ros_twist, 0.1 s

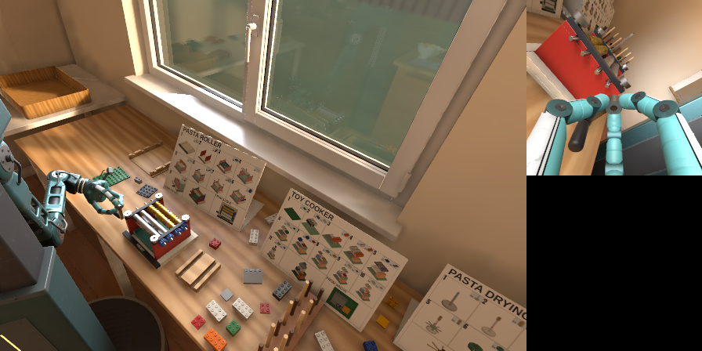R 272 -189 106, -80 -60 -4, -56 72 41, 14, tips 0 -16 151, 13 8 152, -13 8 152. Base. Camera -568 -371 918, 69 -32 -64, -34 -93 10

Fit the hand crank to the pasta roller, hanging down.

twist: {linear: {x: -0.012, y: -0.070, z: -0.016}, angular: {x: -0.09, y: -0.05, z: -0.31}}
gripper: {position: 0.000}
thumb: {thumb_x: 0.000, thumb_y: 0.000, thumb_z: 0.000}
index: {index_x: 0.000, index_y: 0.000, index_z: 0.000}
middle: {middle_x: 0.000, middle_y: 0.000, middle_z: 0.000}
cmd_vel: {linear: {x: 0.000, y: 0.000}, angular: {z: 0.00}}
